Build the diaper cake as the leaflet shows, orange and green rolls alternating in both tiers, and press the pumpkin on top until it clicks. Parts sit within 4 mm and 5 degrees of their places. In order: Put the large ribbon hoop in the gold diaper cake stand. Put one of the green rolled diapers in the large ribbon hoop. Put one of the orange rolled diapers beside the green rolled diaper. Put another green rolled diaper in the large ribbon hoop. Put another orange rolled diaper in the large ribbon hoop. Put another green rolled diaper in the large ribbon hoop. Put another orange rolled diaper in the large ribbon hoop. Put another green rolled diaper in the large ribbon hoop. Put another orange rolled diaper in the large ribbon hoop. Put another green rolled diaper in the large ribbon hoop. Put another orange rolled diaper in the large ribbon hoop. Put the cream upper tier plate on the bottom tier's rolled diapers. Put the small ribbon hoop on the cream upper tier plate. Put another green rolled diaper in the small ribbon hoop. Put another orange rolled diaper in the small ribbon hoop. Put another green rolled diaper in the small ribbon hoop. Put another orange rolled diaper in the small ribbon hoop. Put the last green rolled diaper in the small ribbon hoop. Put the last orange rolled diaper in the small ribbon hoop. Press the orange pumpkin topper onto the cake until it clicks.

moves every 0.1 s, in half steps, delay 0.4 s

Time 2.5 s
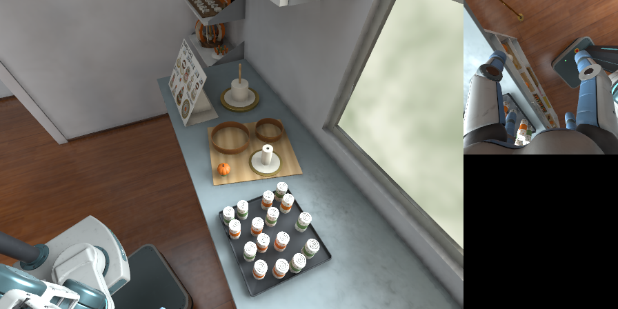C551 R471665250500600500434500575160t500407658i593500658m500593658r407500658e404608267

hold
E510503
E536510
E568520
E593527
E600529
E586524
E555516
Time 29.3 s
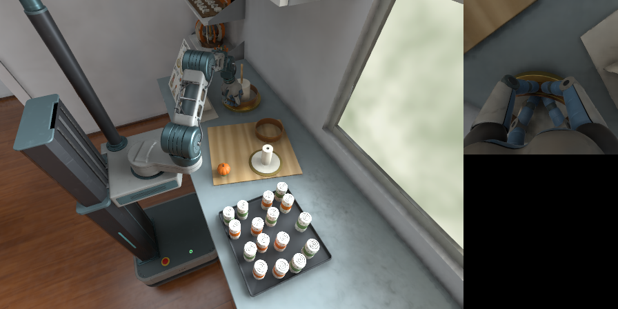C551 R502703510515598516454493589018t500480655i516500656m500517658r486500657e472606439

Ri499500500
Rm500499500
hold
R500492500498500502500
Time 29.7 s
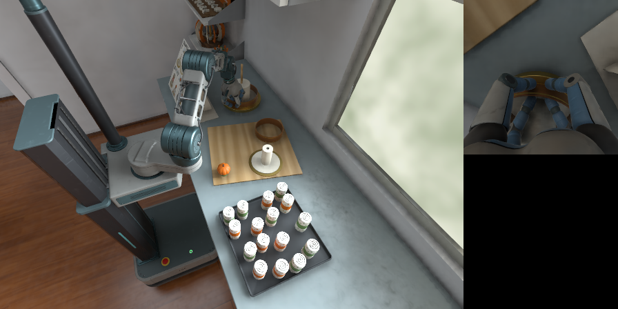C551 R502703510515598516454493589030t500476657i524500657m500525657r475500657e472606439

R500478500495500503500
R502454502493500509500
R502424502486500514500
R504408499484500516500
R503410492481500518500
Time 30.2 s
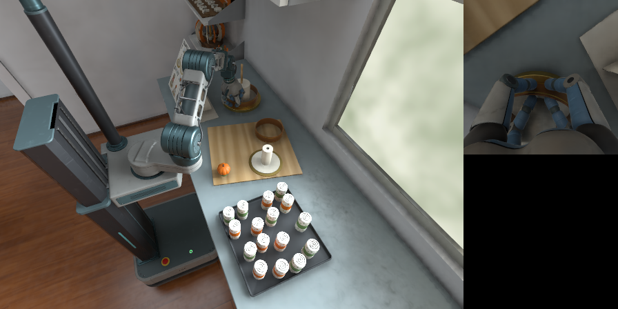C551 R502700510514598514455494589028t500477657i523500657m500524657r476500657e472606439

R510428471486502514500
R520458442e513486463
R528484413497504504500
R533496398498506502500
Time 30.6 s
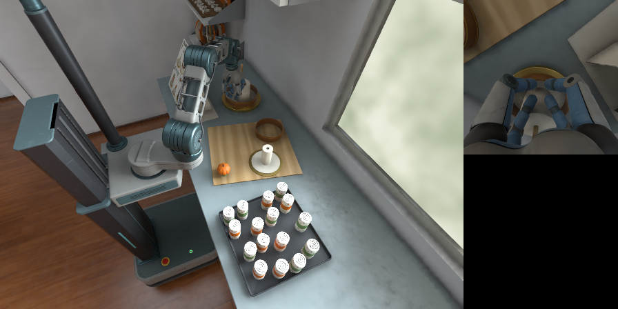C551 R502686510505600505455497589028t500477657i523500657m500524657r476500657e474603441

R533502396498506500500
R533502394500506500500
R533502394500506502500
R532502400498506502500
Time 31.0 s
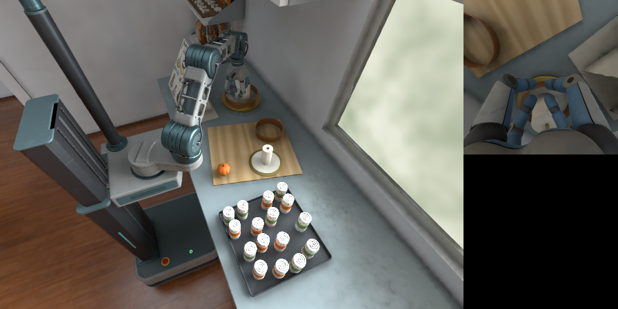C551 R508678493500600500458500591028t500477657i523500657m500524657r476500657e477598430

R526502419498506500500
R516502444
R511500467500502500500
hold
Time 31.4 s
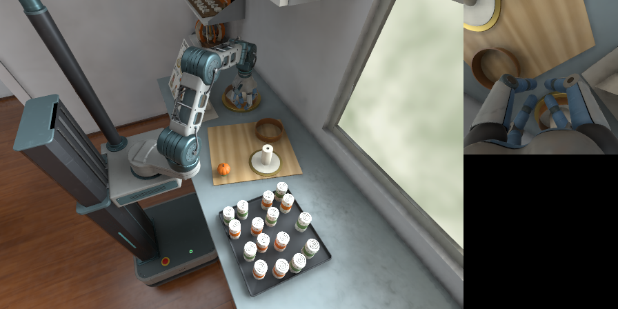C551 R515679471500600500462500592028t500477657i523500657m500524657r476500657e477593414

hold
R500500500
hold
Rt500499501i501500501m500500501r499500501
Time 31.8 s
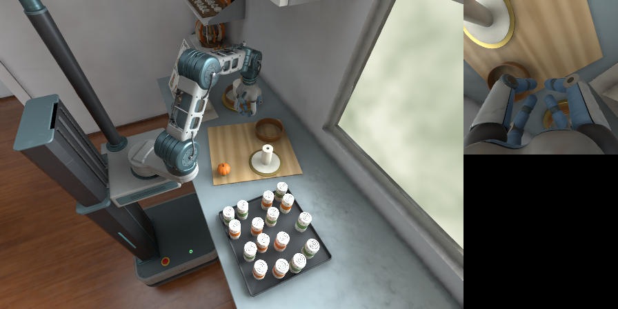C551 R518679463500600500463500593028t500477657i523500657m500524657r476500657e476591408

Rt500489504i515500505m500510504r485500505
Rt500467507i549500506m500532507r451500506
Rt500446503i575500495m500555503r425500495
Rt500446496i574500484m500558496r427500484
Rt500463493i550500481m500542494r445500476
Rr470500482
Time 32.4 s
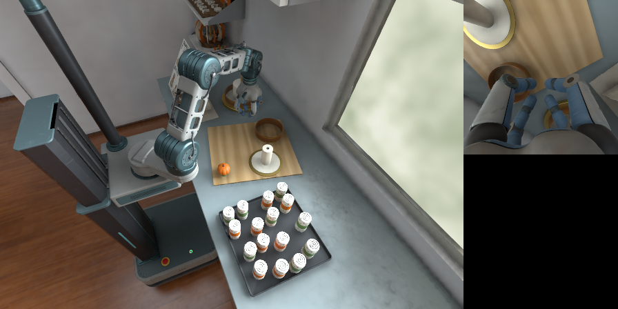C551 R518679463500600500463500593040t500470660i531500660m500529660r468500660e476591408

Ri514500490m500508497r483500488
Ri512500490
R500500498t500505499m500495499
R504500486500502500500t500511500m500488500
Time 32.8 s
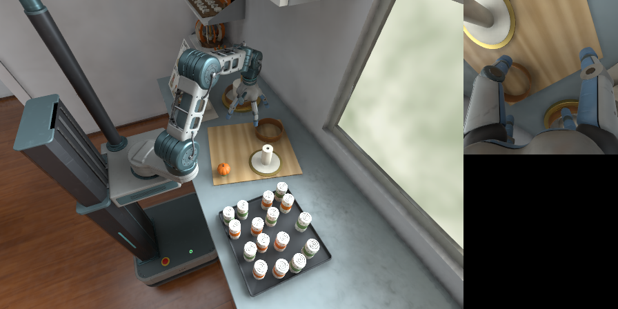C551 R518679463500600500463500593154t500413660i606500651m500585660r393500651e476591408

R510500469500506500500t500511500m500488500
R520500442500512500500t500512500m500489500
R528502419500516500500t500511500m500489500e497498449
R534502402500518500500t500511500m500489500
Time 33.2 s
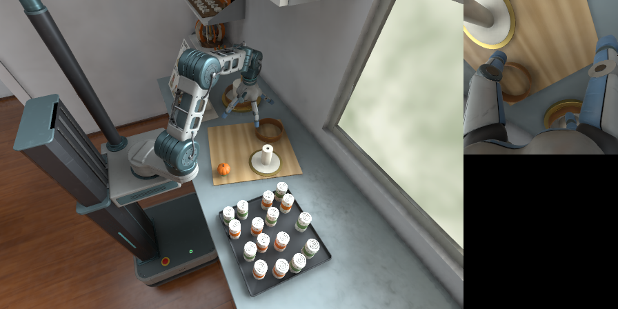C551 R518679463500600500463500593160t500409658i622500640m500592658r376500638e476591408

R535502396500518500500t500511500m500489500
R535502396500520500500t500511500m500489500
R535502396500520500500t500511500m500489500
R537502394500520500500t500511500m500489500
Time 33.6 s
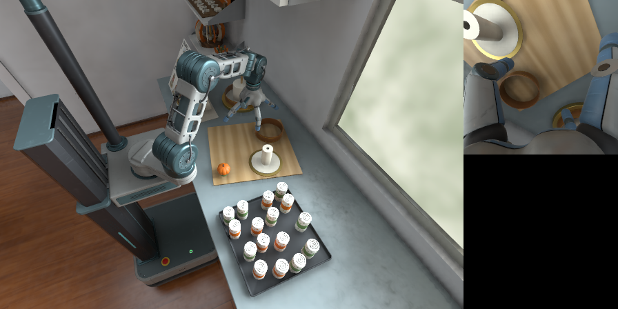C551 R523679449500600500472500596130t500426658i624500638m500575658r376500638e476590398

R537502394498520500500t500511500m500489500
R537502396498520500500t500512500m500488500
R535502396500520500500t500512500m500488500
R535502396500520500500t500513500m500488500
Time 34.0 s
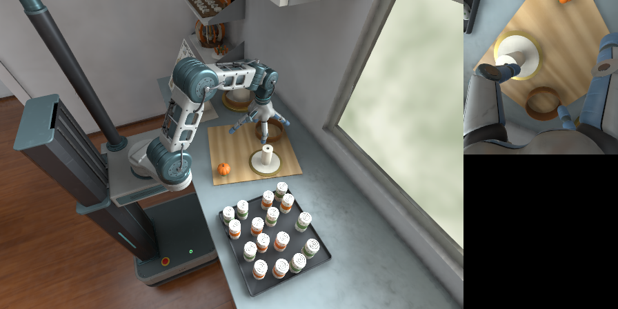C551 R529680430500600501484499599106t500438658i624500638m500564658r376500638e475589389

R537502396498520500500t500506500m500487500e508512459
R537502396498520500500t500506500m500494500
R535502394500520500500m500494500
R535502396500520500500t500505498i499500501m500494498
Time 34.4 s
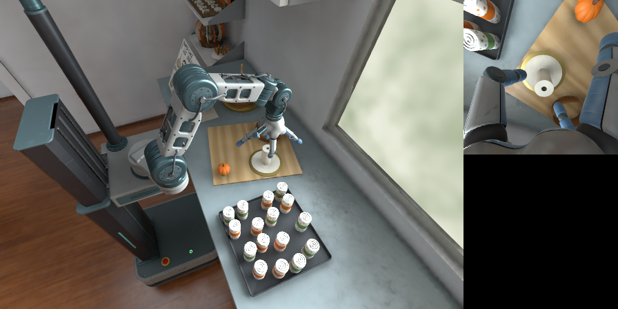C551 R538680405500600501501499600075t500455658i624500638m500549658r376500638e477589378

R537502396498520500500t500512496i496500504m500483494r503500503
R537504396498520500500t500501500i500500501m500498500r500500499
R535504396500520498500t500497501
R535502396500520498500t500494502
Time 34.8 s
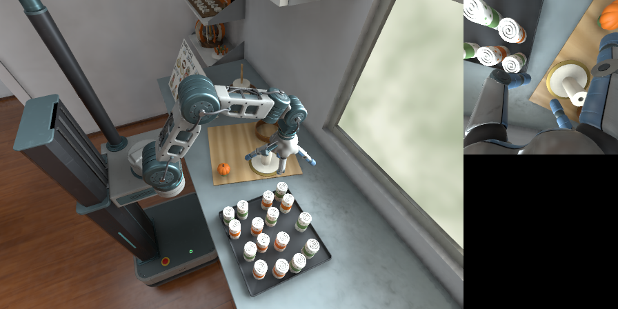C551 R545681386500600500514500599059t500462658i624500638m500540658r376500638e479591371

R535500396498520500500i501500499
R536502402498520500500m500502500e532536460
R533504410498518500500
R522502430498514498500
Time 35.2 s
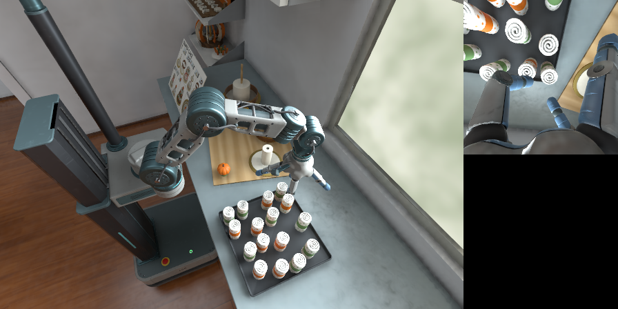C551 R553681364500600501528500596048t500466657i623500639m500533656r377500639e484595363

R514502458500508498500
R506500483
hold
R500500500498500500500
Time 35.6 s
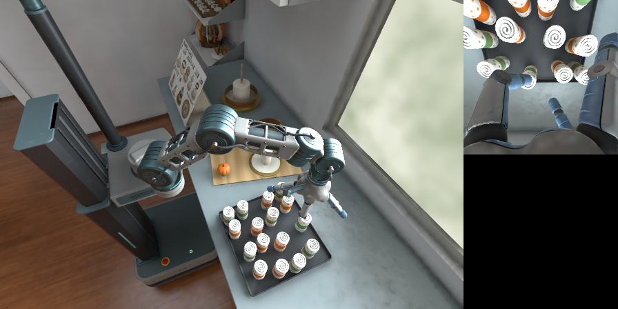C551 R561681343499600500541500591053t500464657i624500638m500536657r376500638e491602355

hold
hold
R500508502
R500520502
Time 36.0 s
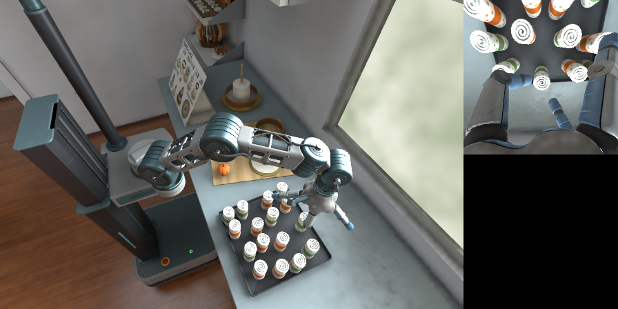C551 R563682337500600500545500589054t500464657i624500638m500537657r376500638e493604352

R497536504
R496544501t500506500m500495500
R498536502t500512500m500488500
R500524500t500508500m500492500
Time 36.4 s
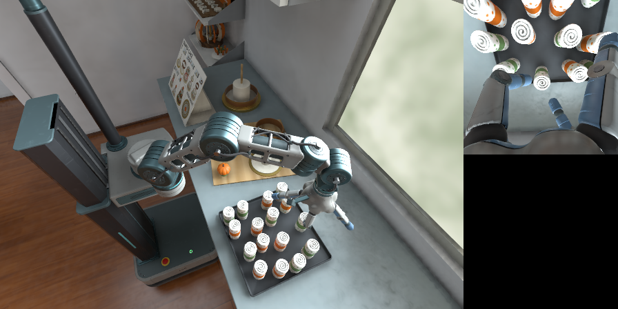C551 R563682337500600500545500589054t500464657i624500638m500537657r376500638e493604352

R500514502t500501499i499500501m500497499r501500501
Rt500501499i498500502m500498499r502500502
Rr503500502
Ri498500502r502500502
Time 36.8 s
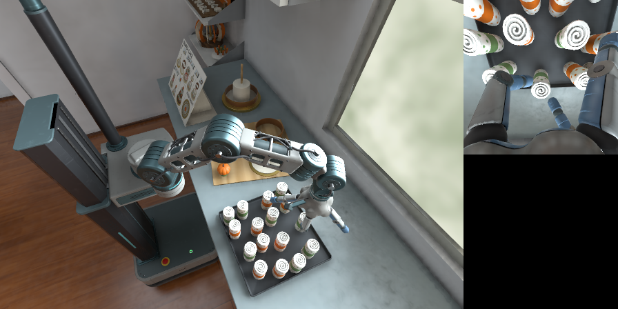C551 R562690337500600500545500589044t500470658i624500638m500532657r376500638e494606352

Rr503500502
R500492500r503500503
R500478500
R500452500
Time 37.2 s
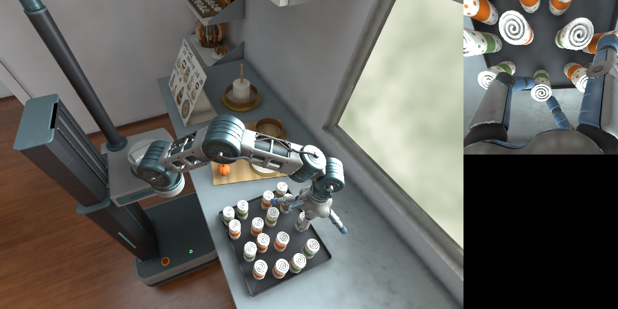C551 R562692337500600500545500589039t500472657i622500640m500530657r378500640e494606352

R500424500
R500404500r498500498
R500396500
R496406512e493488509
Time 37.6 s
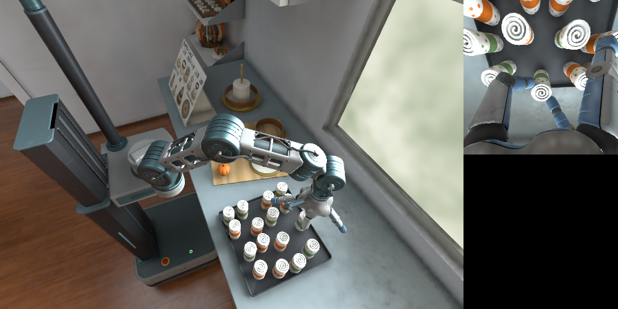C551 R562687337500600500545500589039t500472657i621500641m500530657r381500643e493605352

R490428529
R480454556
R472480583
R468494600
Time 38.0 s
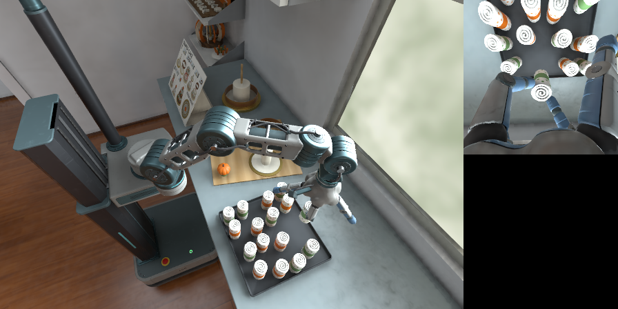C551 R562669338500600500545500589039t500472657i621500641m500530657r380500642e492601354

R465498604
R463498604502502500500
R463498606
R463498606
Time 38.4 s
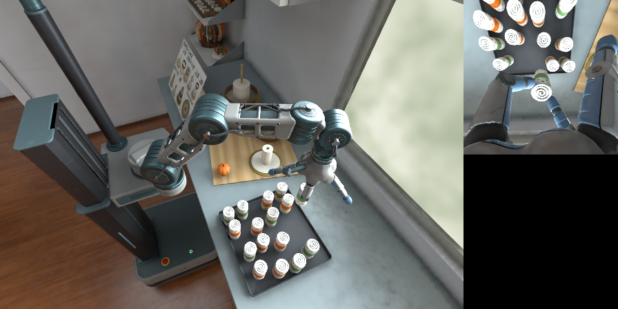C551 R557661351500600499545500589039t500472657i621500641m500530657r379500641e487596359

R465498606
R465498606
R465498606
R463500606500502502500e488496531
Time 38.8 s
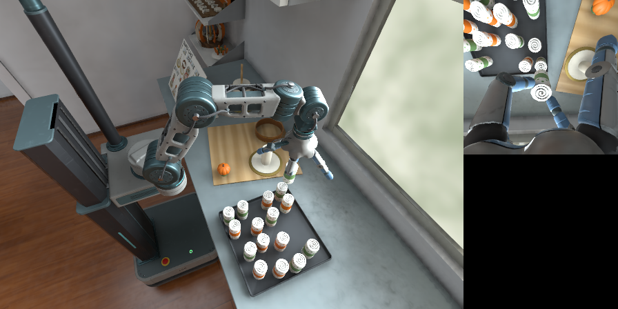C551 R549660373501600500546500589039t500472657i621500641m500530657r379500641e478589367

R463500606
R463498602
R465498604
R465500606
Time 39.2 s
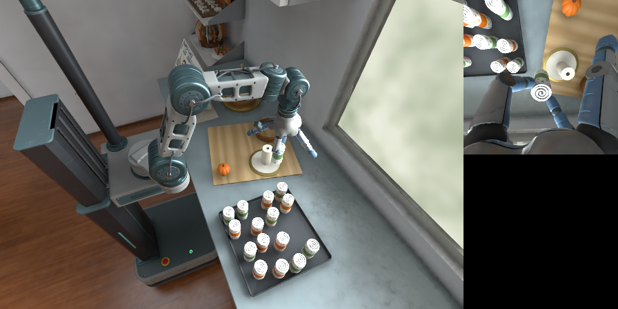C551 R542660396501600500546500589039t500472657i621500641m500530657r379500641e473585374

R465498606502500500500
R465498606
R465498604
R463500604
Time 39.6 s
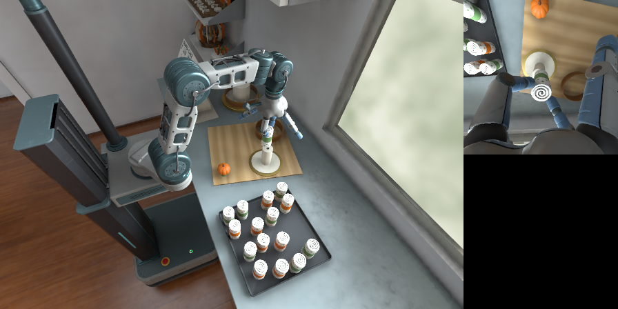C551 R534660418500600499547501588039t500472657i621500641m500530657r379500641e471585382

R463500606
R463498606500502500500
R465498604
R465498604e511520564
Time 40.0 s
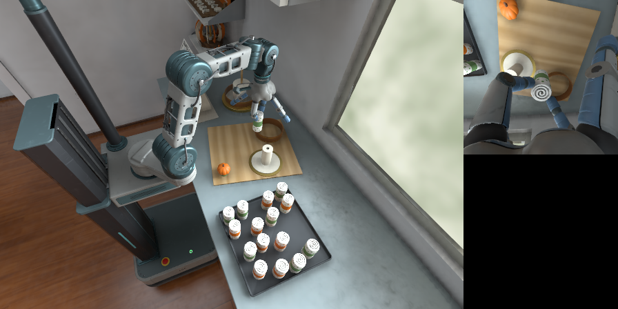C551 R526660440500600500547500588039t500472657i621500641m500530657r379500641e472585392

R465498604502500500500e509520564
R463500604
R465500606
R465500606
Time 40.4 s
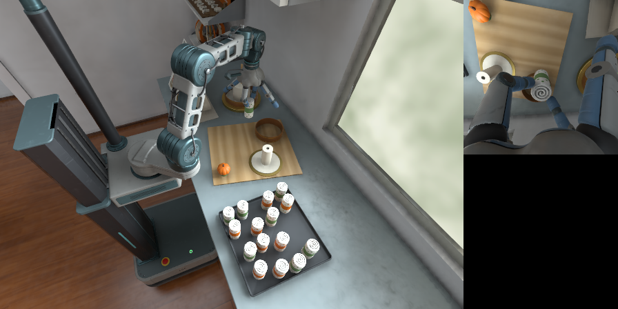C551 R518659462500600499548501588039t500472657i621500641m500530657r379500641e473586405

R465498604502502500500
R463498604
R463500606
R463500606
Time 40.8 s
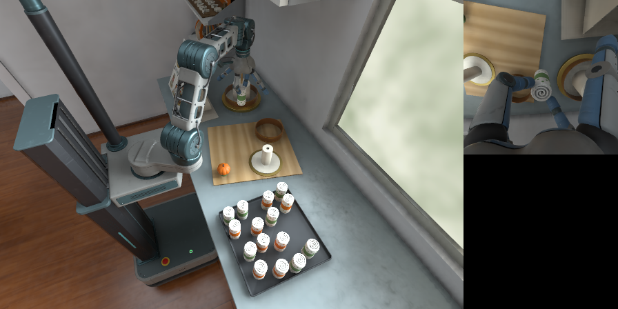C551 R510659484500600499548501588039t500472657i621500641m500530657r379500641e474590420

R465500604
R466502600e481526592
R469506591e474520587
R476522569e474512567
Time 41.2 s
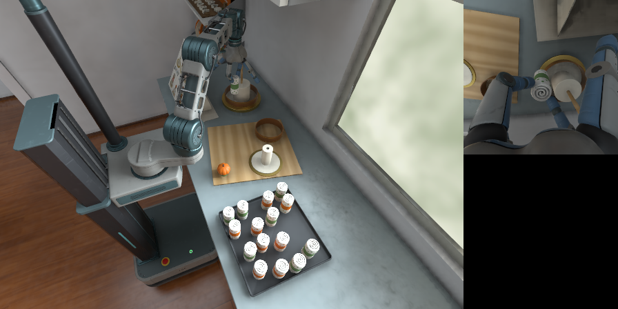C551 R502659507499600500549501587039t500472657i621500641m500530657r379500641e474595438

R486548540e487508537
R496558516
R500548502
R500528500
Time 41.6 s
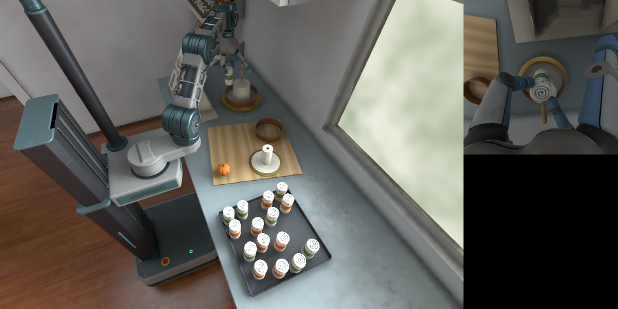C551 R494661528500600499549501587039t500472657i621500641m500530657r379500641e469601461

R500512500
hold
R498500498500502500500
hold
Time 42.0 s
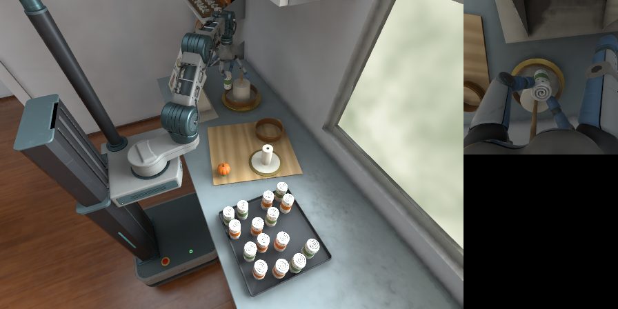C551 R494670530500600500549500587039t500472657i621500641m500530657r379500641e469603463

R500500500
hold
hold
hold
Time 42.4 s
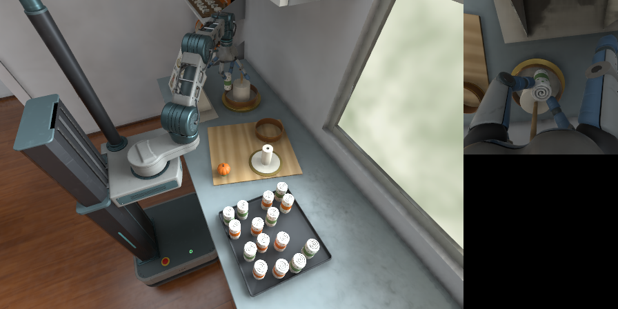C551 R493671530500600500550500587039t500472657i621500641m500530657r379500641e469603462

R504508501
R508520501
R510538501
R506550501
R502554500
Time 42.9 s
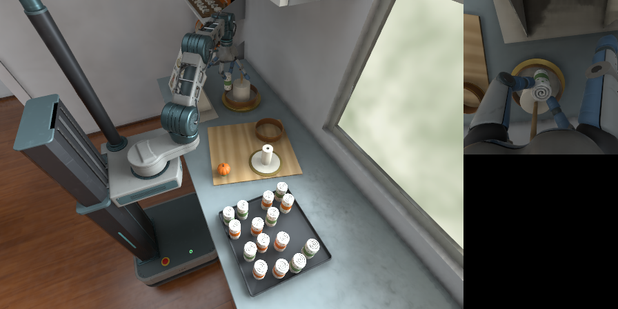C551 R494671530500600500550500587039t500472657i621500641m500530657r379500641e469603462

R500548498
R502534498
R500522498t500501500
R500512500m500499500
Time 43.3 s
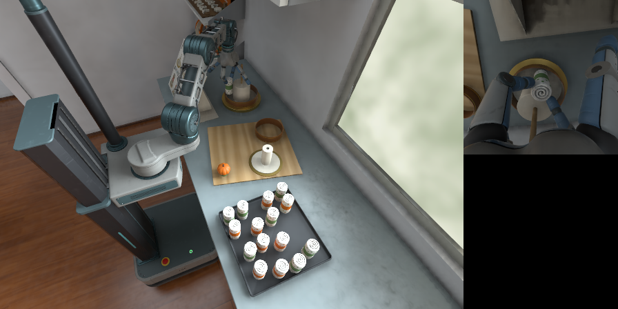C551 R495680531500600500550500587039t500472657i621500641m500530657r379500641e470605464

Rt500499500m500501500
Rt500497500m500503500
hold
Rt500498500m500501500
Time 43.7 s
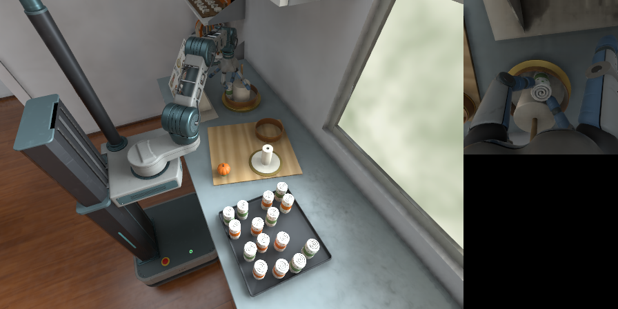C551 R495687530500600500550500587039t500472657i621500641m500530657r379500641e471607464

Rt500499500i501500499r498500498
Rt500499500i502500498
Rr497500498
Ri502500498
hold
Rr499500499
R500492500
R500478500
R501456494t500496500m500504500
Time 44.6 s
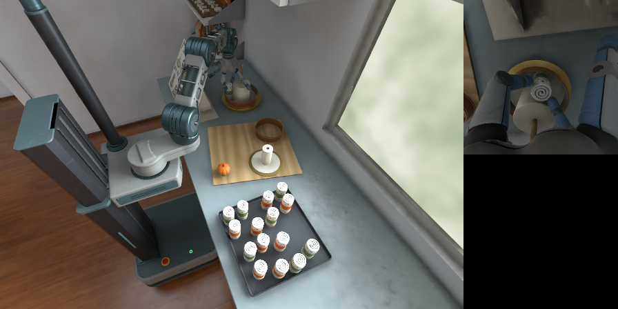C551 R495687530500600500550500587045t500468657i623500639m500532657r377500639e471607464

R503434480
R508426457500502500500
R514434427500504500500
R519452406498506500500m500501500
R521472396498506500500
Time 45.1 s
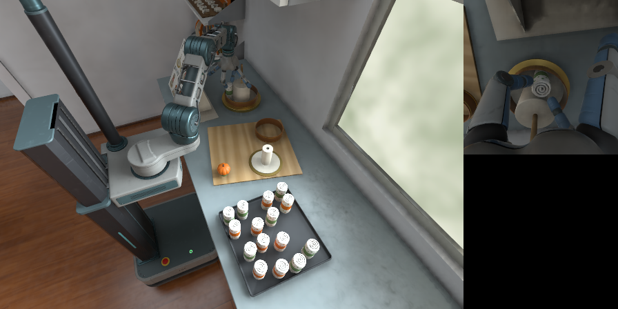C551 R495682530500600500550500587047t500467657i624500639m500533657r376500638e470605463

R521488394498506502500e507466406
R523500392500506502500
R524506390500506502500
R522508390498506500500
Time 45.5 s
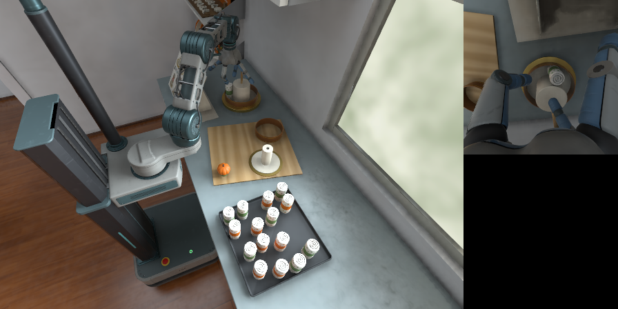C551 R498669517500600500552499586053t500464657i624500639m500536657r376500638e470596450

R521508392498506500500
R524508390498506502500
R524508390500506502500
R521508392500506500500
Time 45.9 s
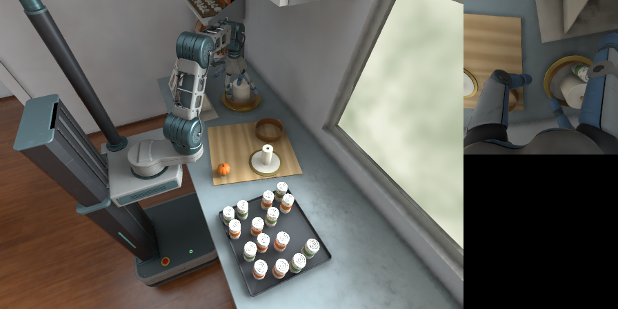C551 R503668494500600501555499583053t500464657i624500639m500536657r376500638e471588430

R521508392498508500500
R521508392498508502500
R523508392498506502500
R521506392500506500500
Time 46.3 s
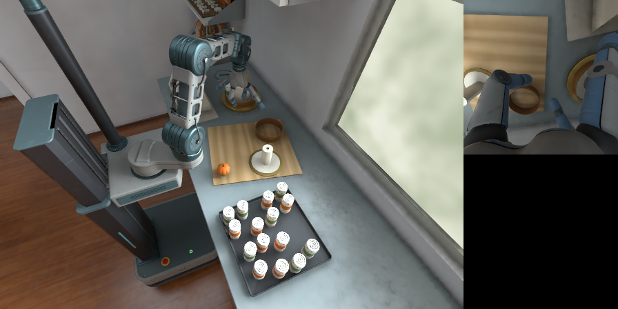C551 R509670468500600501559499580053t500464657i624500639m500536657r376500638e469583409

R521506392500506500500
R521508392498506500500
R523508392498506502500
R523508392498508500500
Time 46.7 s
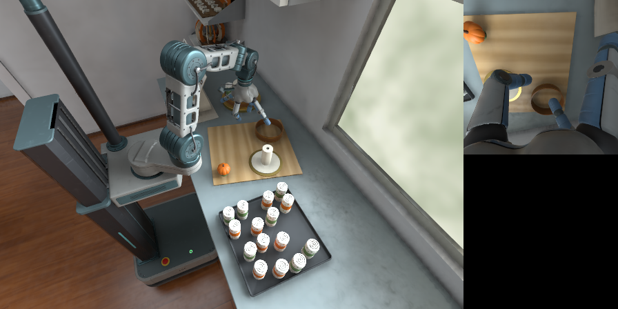C551 R513672448500600500563500578053t500464657i624500639m500536657r376500638e467581398

R521508392500508500500e491502450
R521508392500506500500
R522508390498506500500
R521508392498506500500
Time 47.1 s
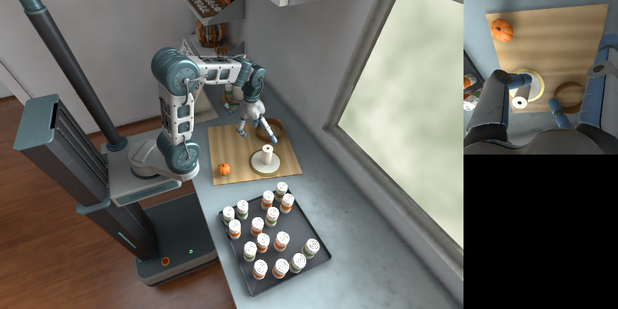C551 R518673425500600500566500575053t500464657i624500639m500536657r376500638e464580386

R521508392498506500500
R523508392500508500500
R523508392500508500500
R523508392498506500500
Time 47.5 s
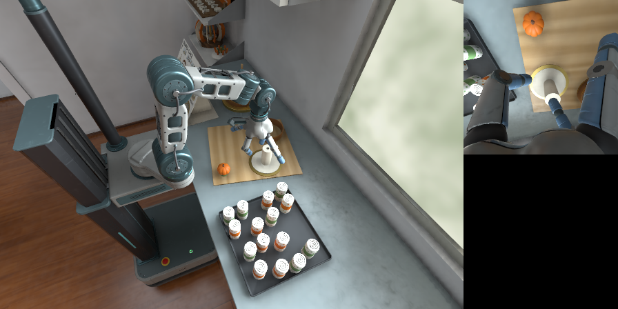C551 R523675399500600500570500571053t500464657i624500639m500536657r376500638e462581375

R521508392498506498500
R521508392498506498500
R521508392498508500500
R523508392500508500500
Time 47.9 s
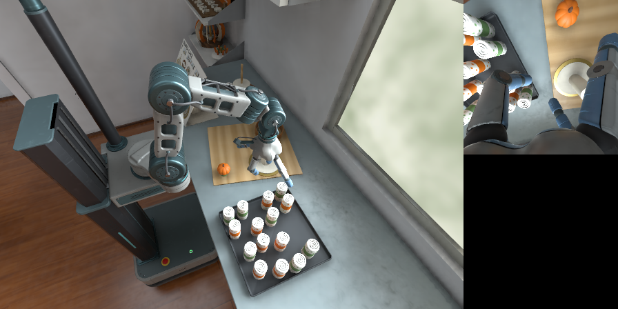C551 R528677379499600501573500568053t500464657i624500639m500536657r376500638e463582370

R523508392500506500500
R521508392498506500500
R521508396498506498500
R520508400498506498500e523528451
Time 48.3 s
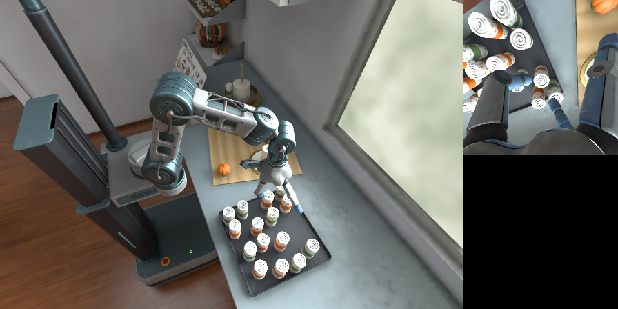C551 R533679356500600500576500565053t500464657i624500639m500536657r376500638e467584362

R516506417498506498500e518528458
R510504443
R508502471498502500500
R504500488
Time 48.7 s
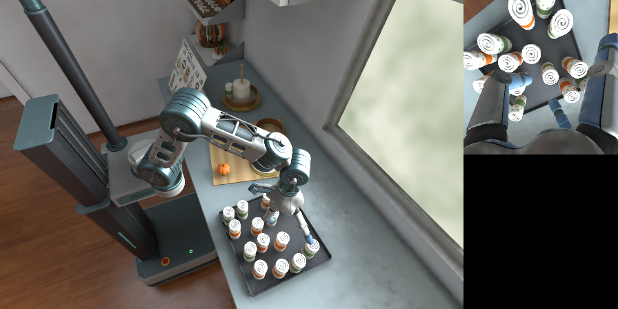C551 R538680334499600501579500562053t500464657i624500639m500536657r376500638e474588353

hold
hold
hold
hold
